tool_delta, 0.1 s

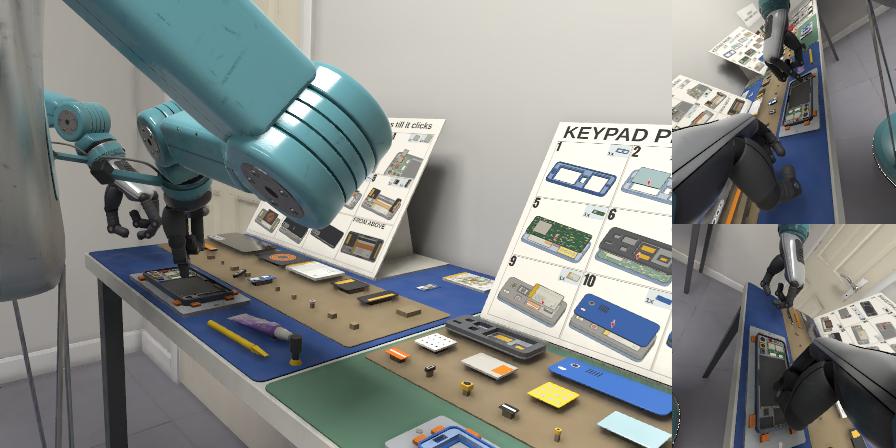R -203 211 720, -1 100 0, -6 0 100, 0, tips 21 44 85, 17 51 126, 6 44 74. L -336 211 884, 0 100 0, -96 0 27, 7, tips 18 -31 106, 18 -63 107, 6 -43 74. Base. Camera 252, 1 19 98, 100 -4 0

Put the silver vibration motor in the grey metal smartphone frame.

R500500500500500500540t495458540i498548500m500500500 L500500500500500500499t500500501i500500500m500500500 B500500500
